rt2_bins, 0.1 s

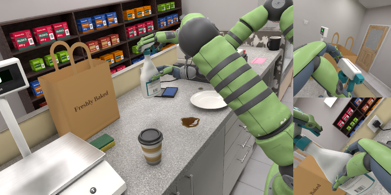R 750 82 180, 41 90 -12, 91 -42 0, 59, tips 15 4 147, 22 78 144, 5 79 145. L 753 70 313, 82 18 -54, -3 -94 -35, 85, tips 15 11 143, 23 -89 144, 6 -89 144. Camera 6 724 558, 70 -57 -44, -67 -73 -13

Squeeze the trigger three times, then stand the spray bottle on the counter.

0 128 128 128 128 128 128 160 128 128 128 128 128 128 128 128 128 128 128 128 128 128 128 96 128 121 131 127 134 128 128 126 127
